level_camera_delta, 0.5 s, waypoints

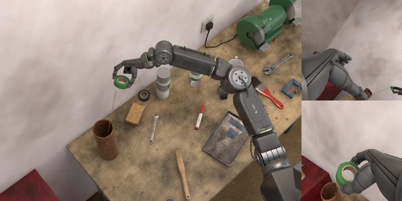R -112 1208 790, -42 72 -55, -82 -4 57, 55, tips 13 6 104, 20 74 105, 5 74 105, -8 35 47, -18 35 42. L 214 1119 163, -43 12 90, 90 12 41, 81, tips 13 10 103, 18 -89 104, 3 -89 105, -11 -90 102, -24 -88 86. Camera 1684, 0 87 50, 100 0 0

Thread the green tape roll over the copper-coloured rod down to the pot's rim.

R476523469499500500486t501518498i499493500m500489498r500500500l500500501 L500500499500500500500
